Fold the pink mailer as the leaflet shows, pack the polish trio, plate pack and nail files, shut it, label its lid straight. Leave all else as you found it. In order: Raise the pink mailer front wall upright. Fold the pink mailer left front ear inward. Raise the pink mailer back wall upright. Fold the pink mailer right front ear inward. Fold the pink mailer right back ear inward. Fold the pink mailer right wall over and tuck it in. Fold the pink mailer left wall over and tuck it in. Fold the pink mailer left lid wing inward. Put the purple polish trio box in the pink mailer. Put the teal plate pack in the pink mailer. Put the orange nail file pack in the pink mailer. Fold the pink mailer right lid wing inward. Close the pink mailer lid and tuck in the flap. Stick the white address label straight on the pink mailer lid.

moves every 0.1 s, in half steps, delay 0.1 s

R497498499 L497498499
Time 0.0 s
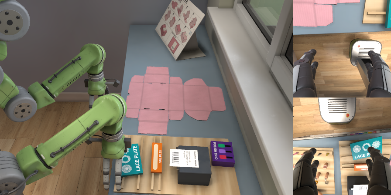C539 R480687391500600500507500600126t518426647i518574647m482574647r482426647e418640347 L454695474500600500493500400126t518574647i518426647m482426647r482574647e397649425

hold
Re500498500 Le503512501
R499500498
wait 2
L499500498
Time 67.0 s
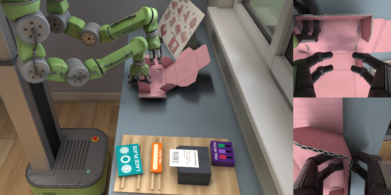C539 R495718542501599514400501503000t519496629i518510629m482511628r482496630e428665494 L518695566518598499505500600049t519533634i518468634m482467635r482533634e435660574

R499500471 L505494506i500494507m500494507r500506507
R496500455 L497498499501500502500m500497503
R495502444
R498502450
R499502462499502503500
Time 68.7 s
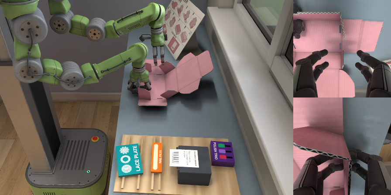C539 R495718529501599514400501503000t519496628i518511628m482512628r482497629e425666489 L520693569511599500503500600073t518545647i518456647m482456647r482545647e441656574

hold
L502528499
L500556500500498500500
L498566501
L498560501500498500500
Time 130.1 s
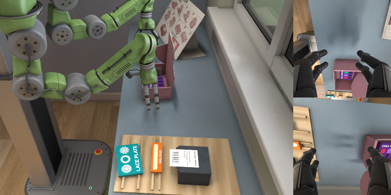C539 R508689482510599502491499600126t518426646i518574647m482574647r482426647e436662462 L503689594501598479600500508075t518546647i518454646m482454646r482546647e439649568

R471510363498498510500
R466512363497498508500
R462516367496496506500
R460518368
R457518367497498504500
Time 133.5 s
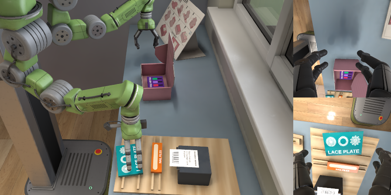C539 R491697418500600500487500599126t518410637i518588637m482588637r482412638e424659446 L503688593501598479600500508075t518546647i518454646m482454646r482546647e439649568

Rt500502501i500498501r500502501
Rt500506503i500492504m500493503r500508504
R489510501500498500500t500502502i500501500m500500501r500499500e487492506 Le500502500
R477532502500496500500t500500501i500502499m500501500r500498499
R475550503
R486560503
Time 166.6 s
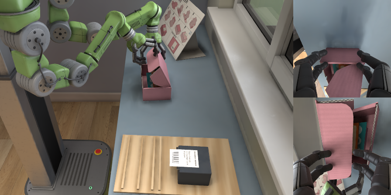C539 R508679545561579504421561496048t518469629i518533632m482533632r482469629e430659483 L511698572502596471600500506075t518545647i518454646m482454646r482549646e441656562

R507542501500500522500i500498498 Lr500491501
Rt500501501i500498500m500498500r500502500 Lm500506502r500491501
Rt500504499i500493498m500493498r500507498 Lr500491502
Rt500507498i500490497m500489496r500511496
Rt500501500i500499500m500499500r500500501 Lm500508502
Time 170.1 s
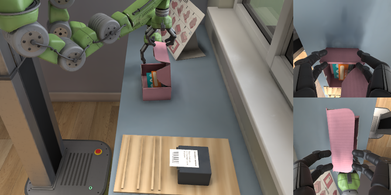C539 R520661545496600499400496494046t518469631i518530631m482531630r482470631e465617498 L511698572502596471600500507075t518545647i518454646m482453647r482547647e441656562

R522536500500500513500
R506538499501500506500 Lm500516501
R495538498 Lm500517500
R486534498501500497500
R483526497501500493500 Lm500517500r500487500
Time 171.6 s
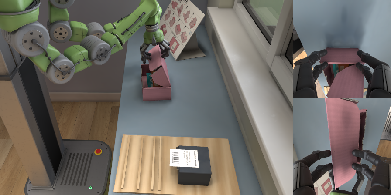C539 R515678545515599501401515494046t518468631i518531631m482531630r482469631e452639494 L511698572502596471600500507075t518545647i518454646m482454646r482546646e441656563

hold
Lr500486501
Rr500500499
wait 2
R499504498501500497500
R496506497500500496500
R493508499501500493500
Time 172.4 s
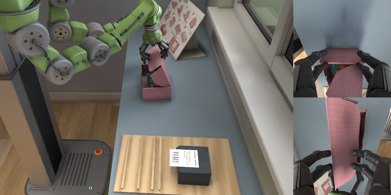C539 R514678545516599501401516494046t518469631i518531631m482531630r482469630e452640493 L511698572502596471600500507075t518545647i518454646m482454646r482546647e441657563

R493508499500500491500r500500501
R492512497500500491500
R493512499500500491500r500501501 Lm500516501
R493514499501500493500
R490516498501500493500 Lr500486500
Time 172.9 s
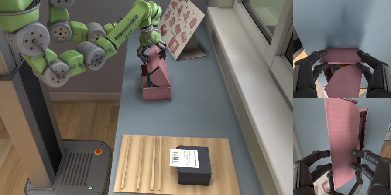C539 R512680545524597501403524494047t518468631i518531631m482531630r482468631e447644492 L511698572502596471600500507075t518545647i518454646m482454646r482546647e441657563

R502500499499500503500 L502500499500500500500
Rt500503499i500499500r500503499
Lm500507500r500497500
Rr500502499 Lm500495500r500509500
Rm500499500r500502500 Lm500493500r500511500
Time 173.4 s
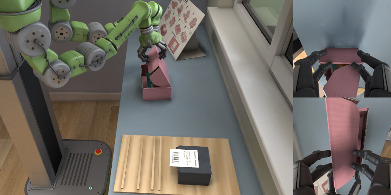C539 R513680545524597501403524494047t518469630i518532631m482531630r482469631e447645492 L512698572502595470600500506075t518546647i518454646m482465647r482534647e441656563

Ri500498499 L496502497m500490500r500511500
Lm500489500r500508500
R501498497501500502500t500502500 L496500497m500489500r500506500
R506494499501500506500 L496494497m500489500r500505500
R506494499501500506500 L496492497
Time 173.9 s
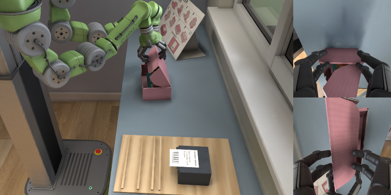C539 R513680545523597501403523494046t518469630i518531630m482531630r482469631e447644492 L512698572502596471600500507075t518546647i518454646m482457647r482547647e441656563

Rt500501500 Lm500498500r500499500
R499500498 Lm500502500r500497500
Lm500503500
Rr500501499 Lm500503500
Ri500499500
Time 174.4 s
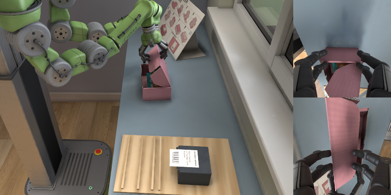C539 R514679545520598502402520494045t518470631i518531630m482531630r482469631e449643492 L512697572502596471600500507075t518545647i518454646m482453647r482547647e441656562

hold
Rt501500500 L496496500
Ri500499501m500499501 L495494498
hold
Rt500500501
Rm500499500
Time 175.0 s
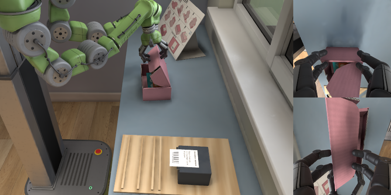C539 R514679545520598502402520494045t519469631i518530631m482531631r482469630e449643492 L511697572502596471600500507075t518545647i518454646m482454647r482546647e440655562

hold
R499500498500500500500 L496500497501500502500
R501498497499500503500t499500500e503502501 L495500494504500503500e500490496
R501496497500500504500 L494502492504500503500e498490496
R504496498500500504500m500499499r500501500e505498502 L496506495e499496498
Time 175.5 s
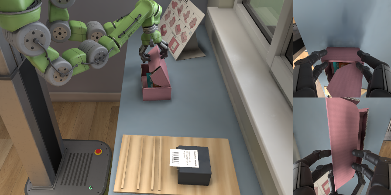C539 R514679545519598501402519494045t519469632i518530631m482531631r482470630e450642493 L511697571501596472600501507075t518545647i518454646m482454647r482547647e440654562

R503498496500500504500r500500501 L496514497
R502498495i500500499m500500499r500500501e506490499 L499526498
R501498488m500501500e502494495 L496530497
R502500477t500500499r500500499e498504487 L494530496
R504502462r500501499e495508476 Lm500502501e496516497
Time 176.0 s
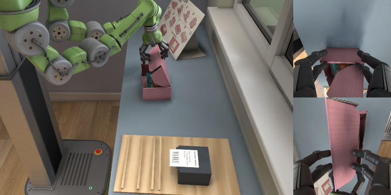C539 R514678543516599501402516494046t518469632i518531630m482531630r482469631e452641493 L511698571502596472600500507075t518545647i518454646m482453646r482545646e440655562

R505502446
R507502432 Lm500503502
R508502425i500501501 Lr500502502
R508502425m500500501 Lm500504502
R508502429
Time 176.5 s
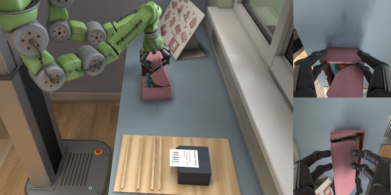C539 R516678526517599502402517494047t518468631i518531630m482531630r482469631e449644483 L511698571502596471600500507075t518546647i518454646m482452645r482545645e440655562

R506502444t501501500
R506502462t501501499 Lm500504503r500502503
R505500478t500501500i500499500 Lm500505503
Lr500503503
R502502499m500499500 Lr500503502
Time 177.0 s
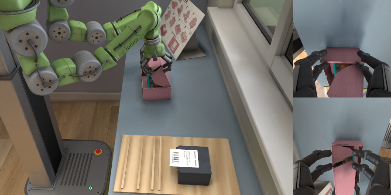C539 R516678515516599501402517494046t519470630i518531631m482532631r482469631e446646476 L511698571502596471600500507075t518546647i518454646m482453647r482545647e440655562

Rt500499500
hold
Lm500505501r500504501
Rr500502500
Lm500506501
Lr500504501
R505504502500500496500t500504500i500495500m500494500r500501500
R509506505501500484500m500495500r500500499 Lr500504501
R512508505503500474500t500505500i500495500m500499500r500499500
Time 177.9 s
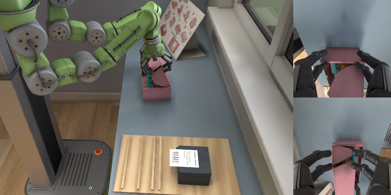C539 R517678515519598501402519494042t519470631i518529631m482530631r482469631e446646476 L511698571502596471600500507075t518546647i518454646m482453647r482546647e440655562

R512508505503500470500t500505500i500495500r500500501
R511506504500500469500m500502500r500500501 Lr500504501
R511506504501500470500
R509506505502502477500t500498500i500497499m500497500r500503499
R506506508t500505497i500488494m500487496r500513495
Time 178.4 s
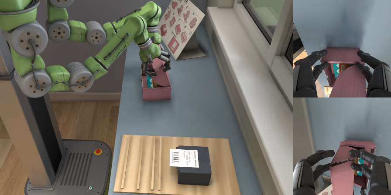C539 R519679516545589503411545494031t519476631i518523631m482530630r482468631e437657473 L511698571502596471600500507075t518546647i518454646m482454646r482546646e440655562

R505504511t500512493i500478487m500476489r500524488
R505502515t500517490i500474483m500471483r500530483
R502502513t500510495i500485492m500481491r500521489
Rt500490506i500520511m500511509r500495506 L496530497
Rt500489506i500526512m500517512r500491507 Lm500506502
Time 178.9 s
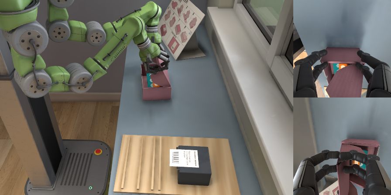C539 R520679518547588503412547495000t519488624i518502619m482509621r482485624e436658474 L511698571502596471600500507075t518546647i518454646m482453646r482546646e440655562

Rt500490506i500531512m500520512r500489508
Ri500522506m500515506r500493504
Ri500514503r500496502
Ri500506501m500504501r500499500
Ri500493499m500500501 Lm500507501
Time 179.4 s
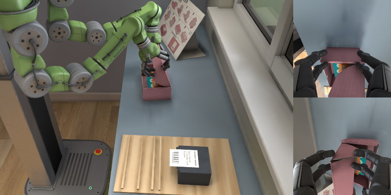C539 R519679519547588503412547495043t519477631i518536634m482531633r482472633e436658474 L511698571502596471600500507075t518546647i518454646m482453647r482546646e440655562

Ri500488498m500497500r500502499
Ri500488497m500496499r500503498 Lr500505502
Rm500495499r500504498
Ri500496499m500493498r500505498
Rm500492498r500506498
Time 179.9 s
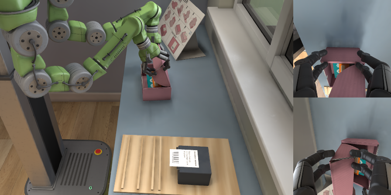C539 R519679518547588503412547495031t519477631i518524631m482530633r482472633e436658474 L511698571502596471600500507075t518546647i518454646m482454647r482546647e440655562

Rm500492498r500507498
Rm500493498r500507497
Rm500494498r500507497 Lr500505501
Rm500495498r500507497
Rm500495498r500507496
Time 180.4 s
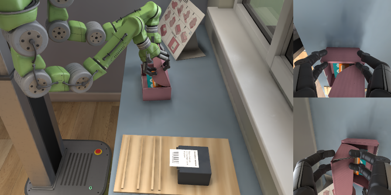C539 R519679518547588503412547495030t519477631i518523631m482523631r482475632e436658474 L511698571502596471600500507075t518546647i518454646m482454647r482546647e440655562

Rr500507496
R503502501499500498500r500507496
R498506501501500493500
R491508500500500487500m500497499
R488510499501500484500r500507497
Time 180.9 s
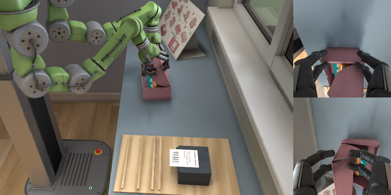C539 R519680518550586503414550495030t519477631i518523631m482522630r482477630e435659473 L511698571502596471600500507075t518546647i518454646m482454646r482546647e440655562

R489510501501500484500
R489510501501500484500m500498499
R491510500501500484500
R491512500501500484500 Lm500507501
R491512500501498484500m500499500
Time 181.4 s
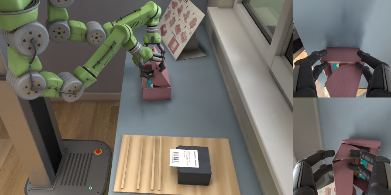C539 R516682518563578504422563496030t519477631i518523631m482522630r482477630e427665469 L511698571502596471600500507075t518546647i518454646m482454646r482546647e440655562

hold
R501504502
Rr500505498 Lr500505501
hold
Rm500499501
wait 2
R497506499499500507500t500495500i500506500m500506501r500499499
R491508500498500514500t500492500i500510499m500510500r500495498
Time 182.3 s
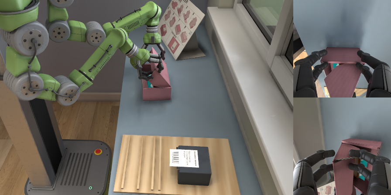C539 R515683518567574505426567495030t519477631i518523631m482522630r482478630e423668466 L511698571502596471600500507075t518546647i518454646m482454646r482546646e440655562

R488508499499500521500i500508499m500511500r500493498 Lm500507502
R490508498498500523500i500504500m500509500r500495498
R491506500498500523500r500497499
R491506500497500521500
R496506500498500519500r500501500
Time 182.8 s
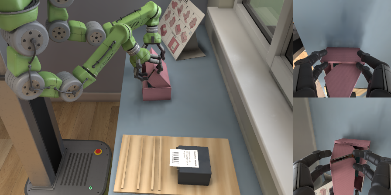C539 R511684518552585504415553495046t519469631i518531631m482534630r482467629e427664469 L511698571502596471600500506075t518546647i518454646m482454647r482546647e440655562

R500504500500500513500m500500501
R500504500499500507500m500499501r500503501
R503504501m500497501r500504501
hold
Rm500496500r500504501 Lm500506501
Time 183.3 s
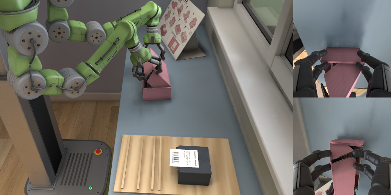C539 R509685518544590503410544494046t519469631i518531631m482535631r482467630e430661470 L511698571502596471600500506075t518546647i518454646m482454647r482546647e440655562

Rm500496499r500504500
Rm500495499r500504500
Rr500504500
Rm500496499r500504500
Lr500504501
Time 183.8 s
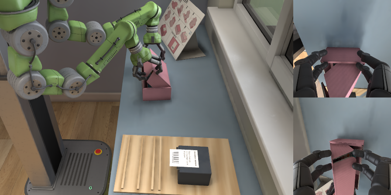C539 R509685518544590503410544494046t519469631i518531631m482532631r482468630e430661470 L511698571502596471600500506075t518546647i518454646m482454646r482546646e440655562

R504504503
R503506510
R502506521
R501506538
R497508557
